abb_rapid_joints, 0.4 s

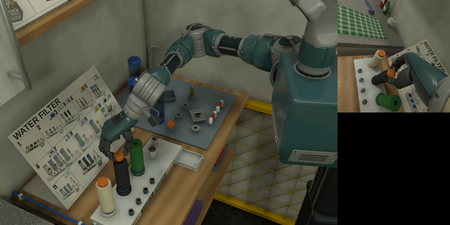R joints 76 40 -84 114 50 -65 52, 530 -2 199, 2 3 -100, 89 46 3, 22, tips 14 28 124, 23 65 125, 6 65 125, -10 43 56, -22 42 51. Torso joints 802. Base. Camera 282 708 962, 10 -76 -64, -99 -12 -2
MoveAbsJ [75.8,39.6,-83.9,113.6,49.8,-65.0,52.2], vmax, fine, tool0;
g_MoveTo 22.3;
Set_thumb [14.4,27.9,124.3];
Set_index [23.5,65.2,125.2];
Set_middle [5.7,65.2,124.6];
Set_ring [-10.2,42.7,56.1];
Set_little [-21.9,42.0,51.2];
Set_torso [801.6];
Set_base [0.0,0.0,0.0];

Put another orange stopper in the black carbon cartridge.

MoveAbsJ [74.1,39.6,-84.4,113.1,48.2,-63.8,52.5], vmax, fine, tool0;
g_MoveTo 7.6;
Set_thumb [15.9,44.8,119.9];
Set_index [22.6,56.2,122.9];
Set_middle [5.5,58.7,122.2];
Set_ring [-10.7,42.3,56.5];
Set_little [-21.2,41.1,52.0];
Set_base [0.1,0.0,0.0];
